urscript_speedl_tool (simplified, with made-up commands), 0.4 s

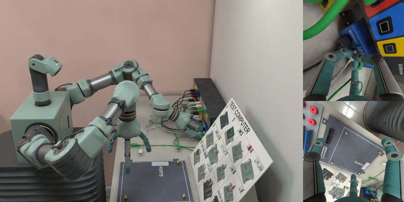R -82 641 959, 0 100 0, -2 0 100, 142, tips 0 -82 147, 71 41 147, -71 41 147. L 238 775 1363, 82 56 3, 56 -83 3, 5, tips 0 5 140, 13 -2 144, -13 -2 144. Base. Camera 805, 0 41 91, 100 0 0

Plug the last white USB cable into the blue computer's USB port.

right: speedl(in_tool([0.001, 0.000, 0.000, 0.00, 0.00, 0.00]), a=5)
right: rq_move(0)
right: set_thumb([0.000, 0.000, 0.000])
right: set_index([0.000, 0.000, 0.000])
right: set_middle([0.000, 0.000, 0.000])
left: speedl(in_tool([-0.001, 0.008, 0.011, 0.00, 0.00, 0.00]), a=5)
left: rq_move(238)
left: set_thumb([0.000, 0.000, 0.000])
left: set_index([-0.003, 0.003, -0.003])
left: set_middle([0.000, 0.000, 0.000])
set_base([-0.001, 0.000, 0.001])
